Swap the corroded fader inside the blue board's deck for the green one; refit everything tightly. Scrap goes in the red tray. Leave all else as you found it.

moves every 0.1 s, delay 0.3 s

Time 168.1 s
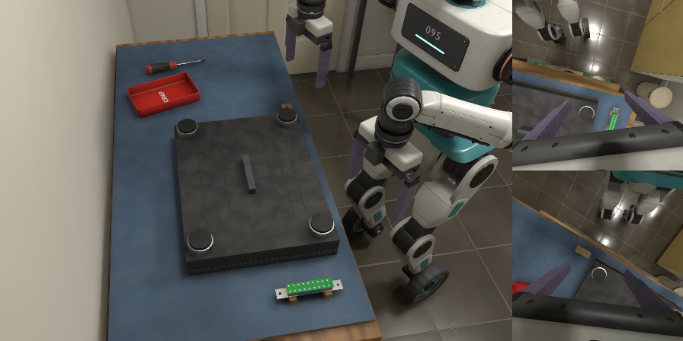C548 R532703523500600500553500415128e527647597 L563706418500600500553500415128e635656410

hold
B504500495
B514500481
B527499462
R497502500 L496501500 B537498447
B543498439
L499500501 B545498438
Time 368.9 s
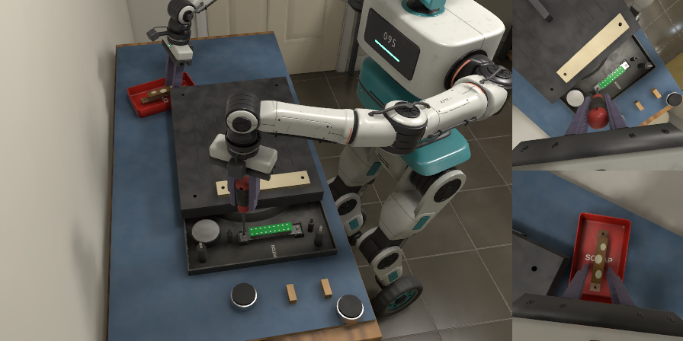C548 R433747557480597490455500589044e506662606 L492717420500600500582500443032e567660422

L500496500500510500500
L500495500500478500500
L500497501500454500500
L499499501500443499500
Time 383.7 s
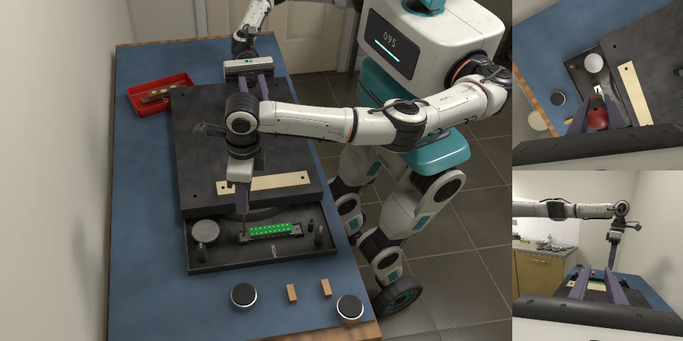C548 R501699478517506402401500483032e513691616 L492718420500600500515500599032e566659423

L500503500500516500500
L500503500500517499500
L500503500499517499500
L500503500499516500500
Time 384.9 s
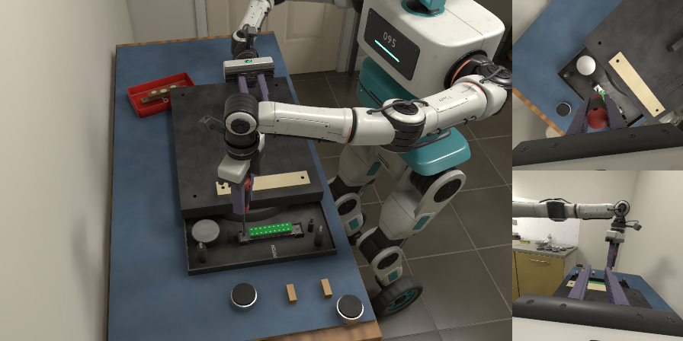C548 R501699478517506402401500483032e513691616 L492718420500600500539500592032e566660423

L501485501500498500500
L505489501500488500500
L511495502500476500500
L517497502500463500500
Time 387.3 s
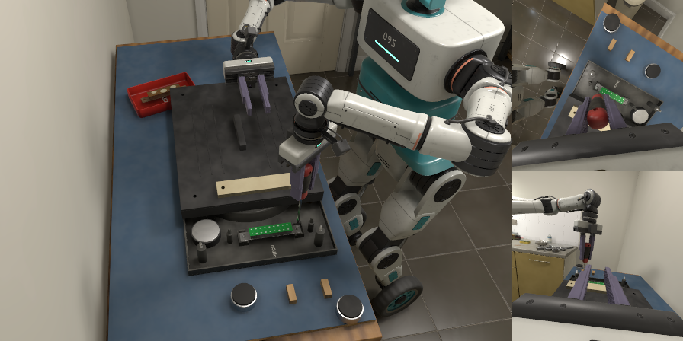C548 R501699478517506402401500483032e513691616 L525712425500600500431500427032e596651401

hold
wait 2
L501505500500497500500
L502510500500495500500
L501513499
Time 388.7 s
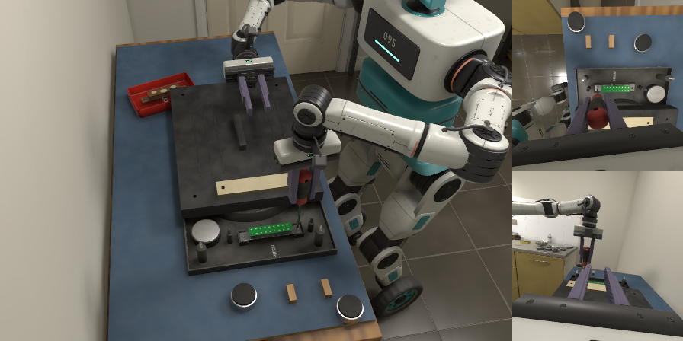C548 R501699478517506402401500483032e513691616 L525717425500600500400500492032e595655400

L500502501500559499500
L500502501500559499500e500502500
L501502501500559500500
L501502501500559499500
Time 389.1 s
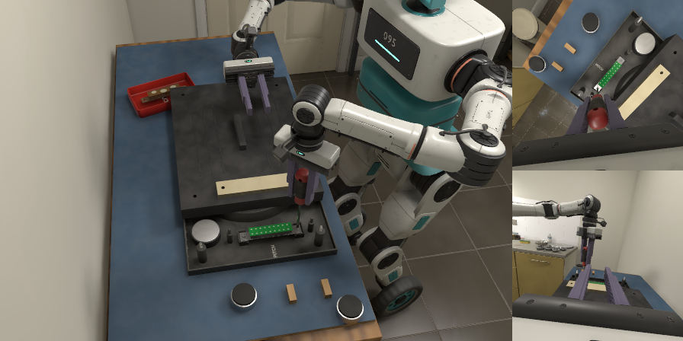C548 R501699478517506402401500483032e513691616 L524717426500600500430500571032e594657400

L501502501500559499500
L501502500500559499500
L501502500500558499500
L501502500500558499500e499503500
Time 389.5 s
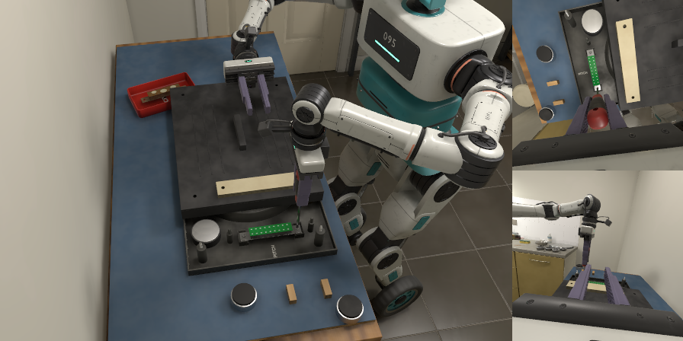C548 R501699478517506402401500483032e513691616 L524717426500600499509501600032e594659399

L502502500500559499500
L502502500500559499500
L502502500500559499500
L502502499500559499500e502501499
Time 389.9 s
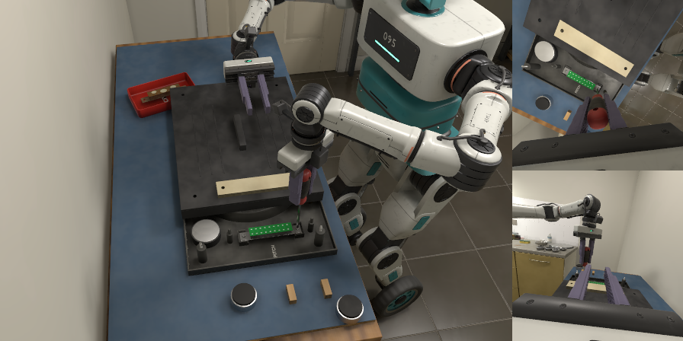C548 R501699478517506402401500483032e513691616 L524717426500600500582500557032e594660399

L502502499500559499500
L502502499500559499500
L501502499500559499500
L501502499500558499500
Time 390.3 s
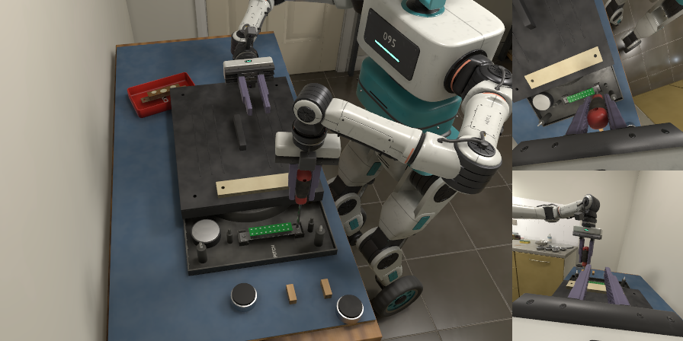C548 R501699478517506402401500483032e513692616 L525717426500600500597500474032e594661399

L501502499500558500500
L501502499500559500500e502500499
L500502499500555499500
L500498499500535499500
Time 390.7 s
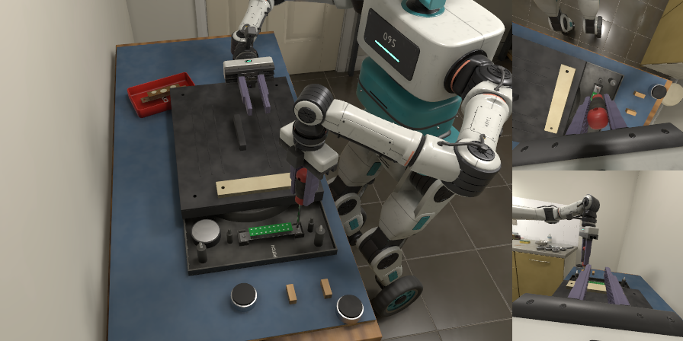C548 R501699478517506402401500483032e513691616 L525717426499600500543500410032e594663398

L501495500500509499500
L501495501500477500500
L500497501499453500500
L500499501500443500500
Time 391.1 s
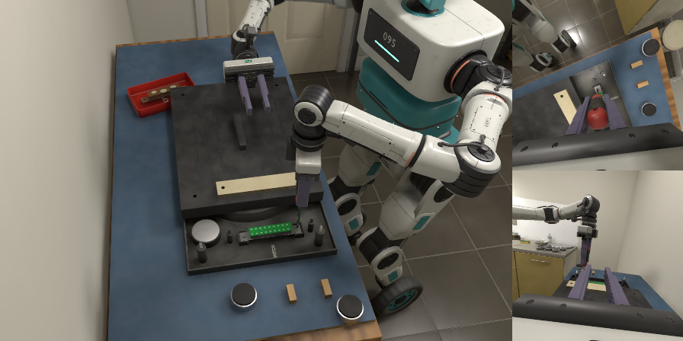C548 R501699478517506402401500483032e513691616 L525716425500600500493500400032e594663399

L499499501500441500500
L500500501500440500500
L499500501500440500500e500494501
L499500501500440501500
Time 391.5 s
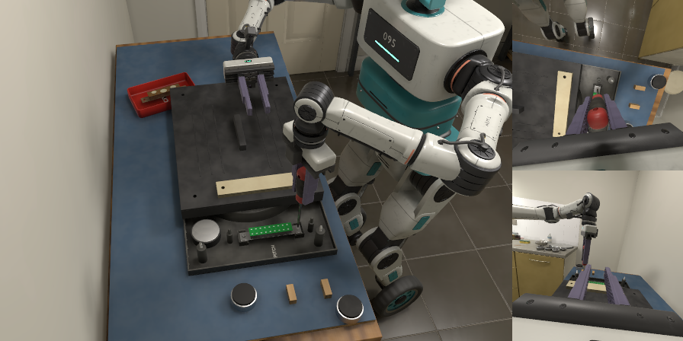C548 R501699478517506402401500483032e513691616 L525715426500600500566500424032e594662399

L499499500500441501500
L500500500500441500500
L499499500500440500500
L499499500500440500500e500495501
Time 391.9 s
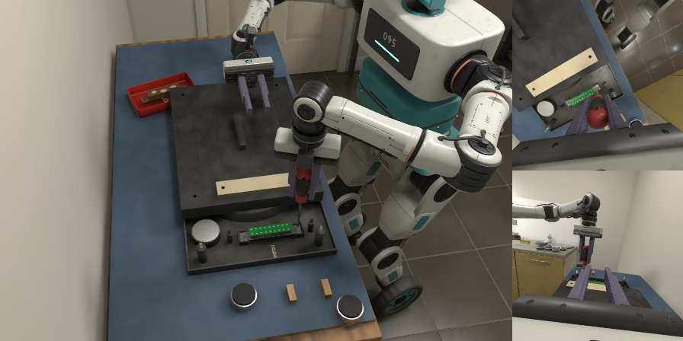C548 R501699478517506402401500483032e513691616 L525716426500600499600500504032e594660399

L499500500500440500500
L499500499500441500500
L499500499500441500500
L499500499500440501500e503494500
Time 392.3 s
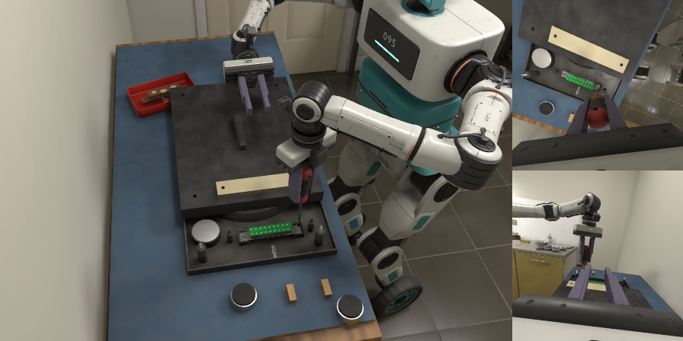C548 R501699478517506402401500483032e513691616 L525715426501600500559500580032e594659400

L500500499499440500500
L500499499500440500500
L500499499500440500500
L500500499500441500500
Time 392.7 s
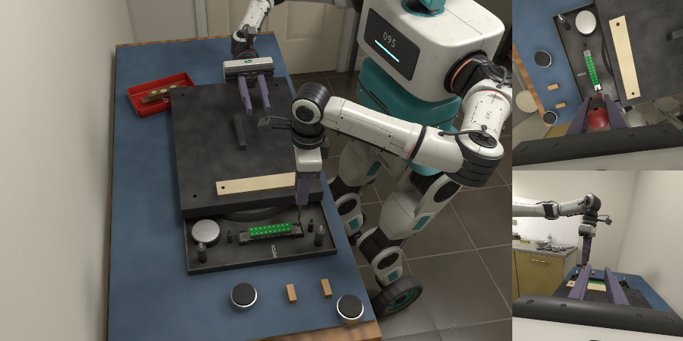C548 R501699478517506402401500483032e513692616 L524716426501600500475500597032e594657400

L501500499500441500500
L501500500500440500500e502492501
L501500500500444500500
L501503500500465500500
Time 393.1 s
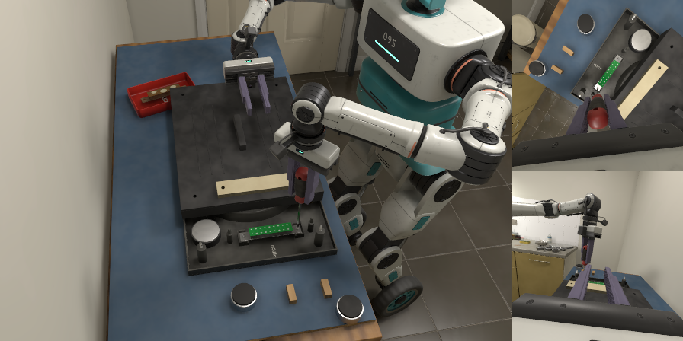C548 R501699478517506402401500483032e513691616 L524716425500600500409500541032e595656400

L501507500500492500500
L500506500500523500500
L499503500500547499500
L499502500500558499500
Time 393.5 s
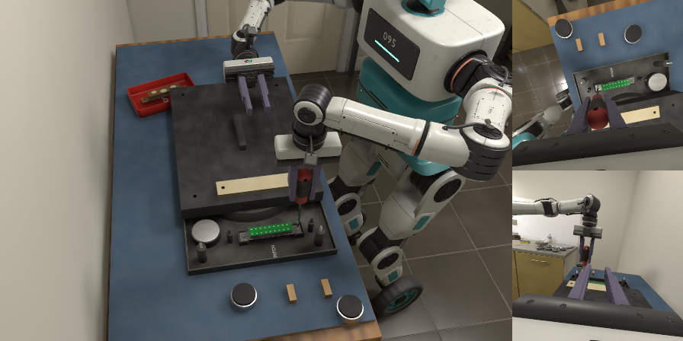C548 R501699478517506402401500483032e513691616 L525717425500600500400500491032e596654400

L500502501500560500500
L500502501500561500500
L500502501500561500500e499502500
L500502501500560499500
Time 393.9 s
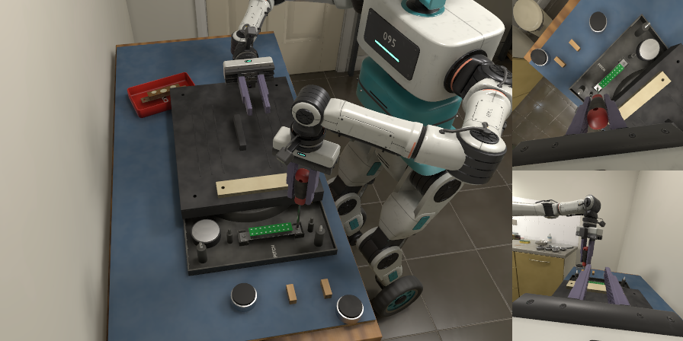C548 R501699478517506402401500483032e513691616 L524717426500600500422500563032e595657400

L501502501500560499500
L501502501500561499500
L501502500500561499500
L502502500500561499500
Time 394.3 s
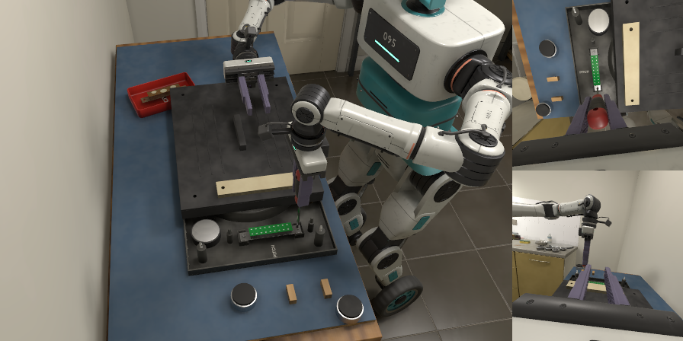C548 R501699478517506402401500483032e513691616 L524717426500600499500501600032e594658400

L502502500500561499500e501503499
L502502500500560499500
L502502500500560499500
L502502499500561499500
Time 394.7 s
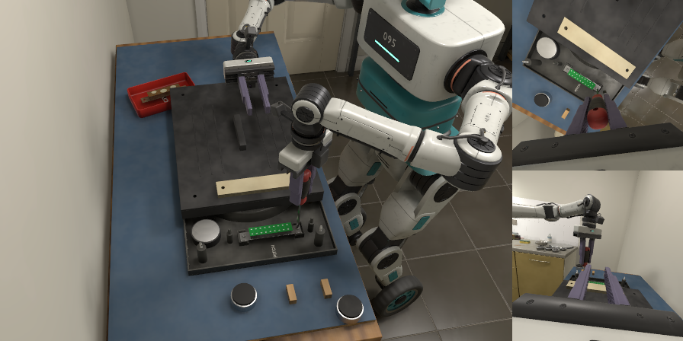C548 R501699478517506402401500483032e513691616 L525717426500600499579501562032e594660399

L502502499500561499500
L501502499500560499500e499502500
L501502499500560499500
L501502499500561499500
